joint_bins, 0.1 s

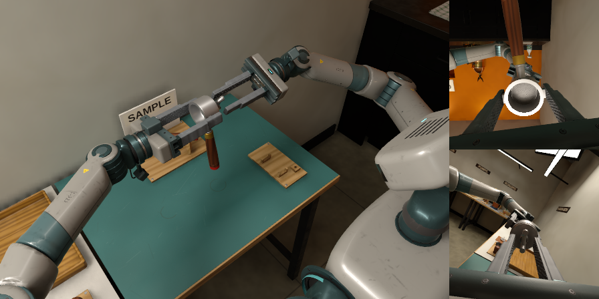R joints 70 45 -56 112 -42 37 -72, 561 -11 391, 0 100 -1, 92 1 38, 40. L joints 101 54 -100 112 11 32 92, 560 44 391, 1 -100 0, 99 1 -14, 82. Torso joints 645. Base. Camera -2 429 971, 54 -43 -72, -63 -77 -2

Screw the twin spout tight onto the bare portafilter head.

129 127 127 128 127 127 129 79 128 128 128 128 128 128 128 143 128 128 128 128
